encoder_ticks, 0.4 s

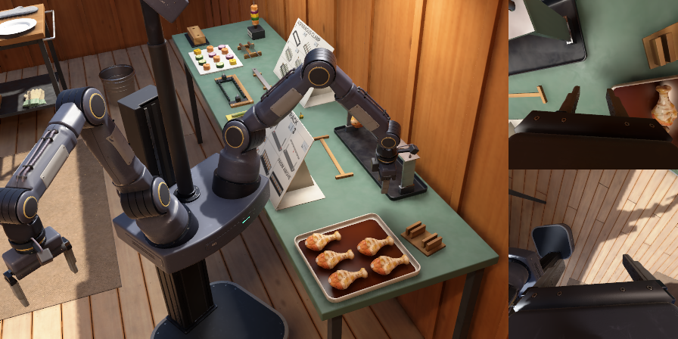R joints 52 -5 -6 85 -11 83 -59, 202 -560 397, 0 0 -100, 0 -100 0, 110. L joints 10 39 -32 91 -9 44 15, 414 483 118, -11 12 -99, 67 -72 -16, 50. Torso joints 582. Base. Camera 1112 -782 1247, -58 56 -59, 73 68 -8
2643,1989,1976,3013,1923,2995,1376,110,2166,2488,1682,3089,1951,2549,2220,50,582,0,0,2048

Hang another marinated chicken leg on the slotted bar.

2643,1989,1975,3012,1924,2995,1375,110,2057,2620,1668,2980,2005,2628,2445,50,582,0,0,2048
